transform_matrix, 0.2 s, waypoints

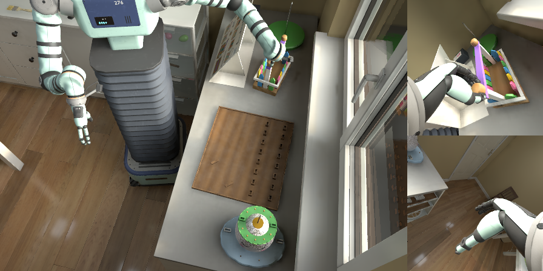R 456 -100 365, 0 0 -100, 100 0 0, 81, tips 13 -10 103, 18 89 104, 3 90 105. L 24 653 206, 0 0 -100, 99 -12 0, 23, tips 13 -22 105, 18 -56 105, 3 -58 105. Base. Camera 1137 319 1405, -52 0 -85, 5 100 -3
right matrix: 0.000 1.000 -0.002 0.456 1.000 0.000 -0.002 -0.100 -0.002 -0.002 -1.000 0.365; gripper: 0.081; thumb: 0.013 -0.010 0.103; index: 0.018 0.089 0.104; middle: 0.003 0.090 0.105
left matrix: 0.118 0.993 -0.004 0.024 0.993 -0.118 0.000 0.653 0.000 -0.004 -1.000 0.206; gripper: 0.023; thumb: 0.013 -0.022 0.105; index: 0.018 -0.056 0.105; middle: 0.003 -0.058 0.105
base: 0.000 0.000 0.000

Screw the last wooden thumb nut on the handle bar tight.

right matrix: 0.000 1.000 -0.001 0.456 1.000 0.000 -0.002 -0.100 -0.002 -0.001 -1.000 0.365
left matrix: 0.106 0.994 0.000 0.023 0.994 -0.106 -0.001 0.652 -0.001 0.000 -1.000 0.205; gripper: 0.008; thumb: 0.012 -0.025 0.104; index: 0.018 -0.055 0.105; middle: 0.003 -0.056 0.105
